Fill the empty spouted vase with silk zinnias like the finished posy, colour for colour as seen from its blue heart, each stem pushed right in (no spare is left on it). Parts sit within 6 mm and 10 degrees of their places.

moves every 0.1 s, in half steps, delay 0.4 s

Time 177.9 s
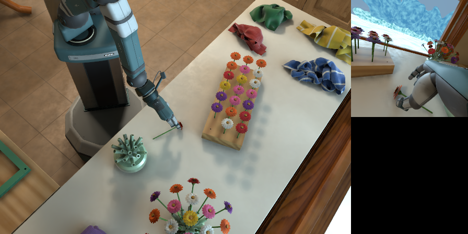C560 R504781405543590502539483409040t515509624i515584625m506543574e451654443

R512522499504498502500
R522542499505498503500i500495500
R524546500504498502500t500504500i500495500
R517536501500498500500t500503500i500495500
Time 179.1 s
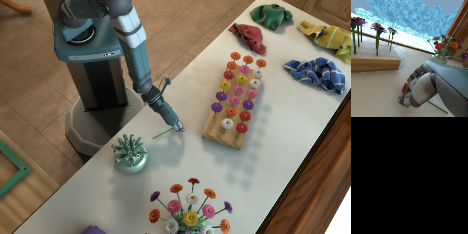C560 R509790405542590504540485410027t515516625i515573626m506543574e458662440

R500452500m500500497
R500438500m500500497
R500454500
hold
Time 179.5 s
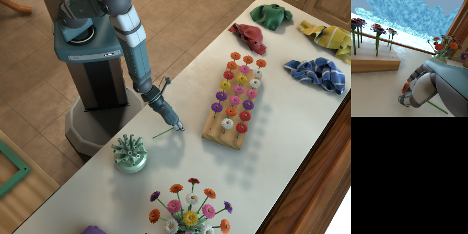C560 R509788405542590504540485410025t515518624i515573625m507543570e457660441

R500498500m500501499
R500500500
R498496499499500497500
R493484492496506489500
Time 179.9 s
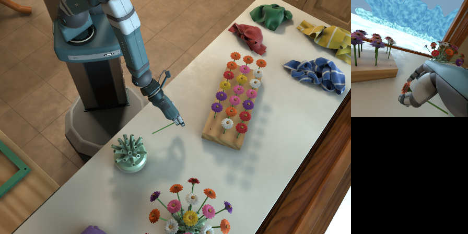C560 R509779405543590504540485410024t515519624i515572625m507543568e452653445

R484464482495512478500
R476442471490520465500
R467428461487524452500
R464420455484526444500i501495500
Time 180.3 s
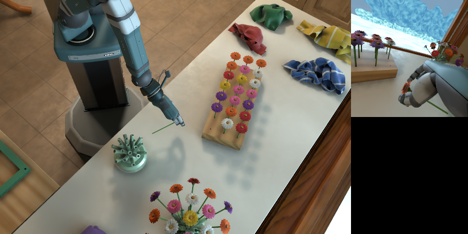C560 R509778404545589503539483409024t515519624i515572625m507544567e451653445

R463418452482524443500
R459424450482522443500
R456434451482520448500
R462454458484514458500
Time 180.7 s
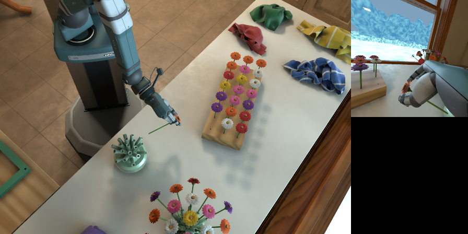C560 R504763396570570486515466407024t515519624i515572625m507544567e447651443

R470470469487510470500
R483486484494506484500
hold
hold
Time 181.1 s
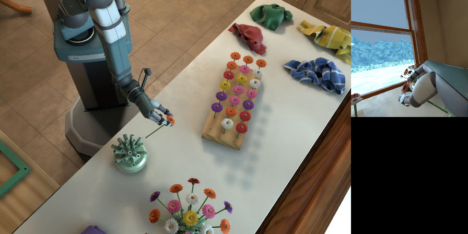C560 R497748386587539469489455412024t515519624i515571626m507544567e445655436

hold
hold
R494508495501502498500
R488514492502504496500
R485518491503504497500
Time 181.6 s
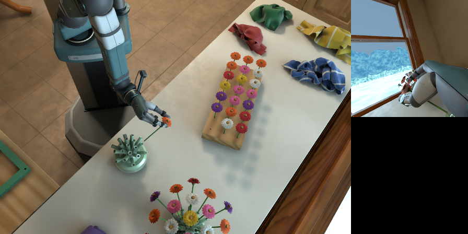C560 R495746384588532466483454413024t515519624i516571626m507544567e445657434

R484520492503504499500
R480524491500504500500
R476528489500506500500
R476528489500506500500
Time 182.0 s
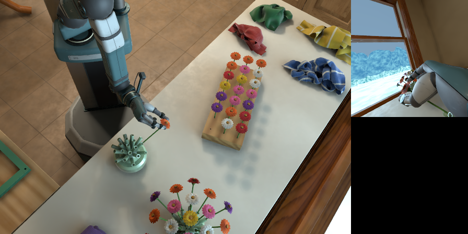C560 R493748383588531465481455413024t515519624i516571626m507544567e445659432

R480524491500506500500
R488512492
hold
R498500499
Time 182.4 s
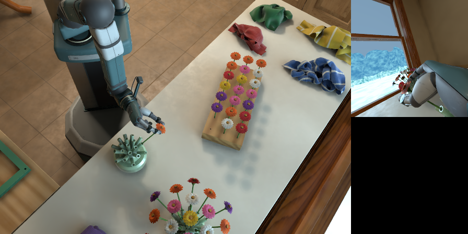C560 R488754381587531462478455413024t515519624i516571626m507544567e446664427

hold
Rt500504500i500496499
Rt500501500i500499500
R498500499t500499500i500501500
R500500500t500497500i500504500
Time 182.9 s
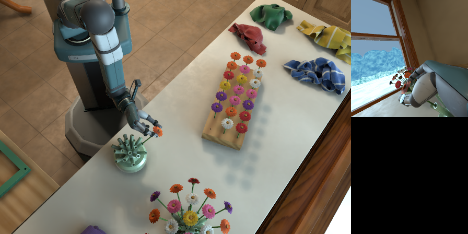C560 R487755380586531460477455414024t515519624i516571626m507544567e445666426

Rt500495500i500505500
R504498502t500489500i500513500m500499503
R505492503500498500500t500493500i500510500m500499505
R515482505500496500500m500500506
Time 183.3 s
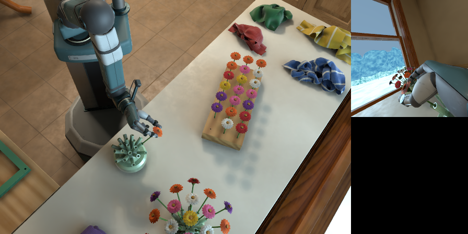C560 R486755380586531460476455414026t515518624i515573626m507544567e445666426

R528470511500494500500m500500504
R550462521505488503500m500500503
R571460533513484506500
R587470545521480507500
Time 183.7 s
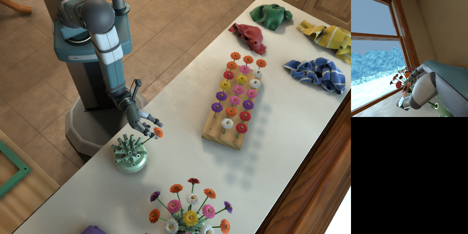C560 R488754380587531461478455413039t515509624i515584626m507543571e445664427

R597484552526478510500
R605496555527478513500
R607502554526478514500
R605508553528480515500
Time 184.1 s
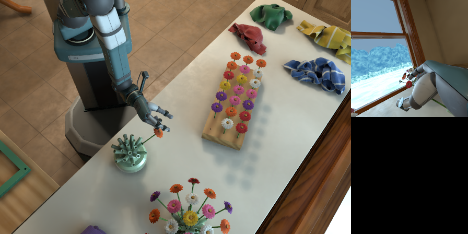C560 R502746387589537474489462408040t515509624i515585626m507543574e446654438

R605512553527482517500
R602516552525482518500
R595522548523486517500
R568530534516490512500
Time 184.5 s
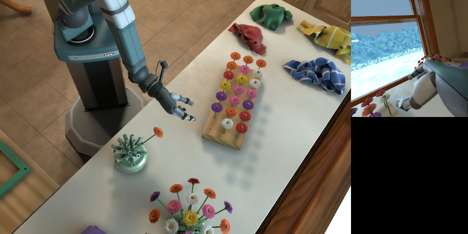C560 R524747398588548496506481402040t515509624i515585626m507543574e448649449

R537534519508494506500
R515522507503498503500
hold
R499500502
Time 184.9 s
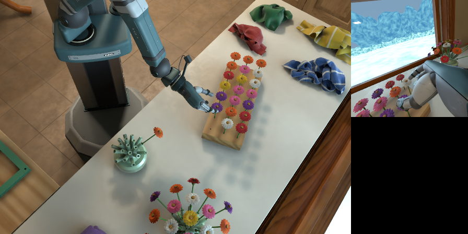C560 R542752408581557513518498402040t515509624i515585626m507543574e454650454

hold
R500502500t500505500i500496500
R500516500
R498530499i500496500
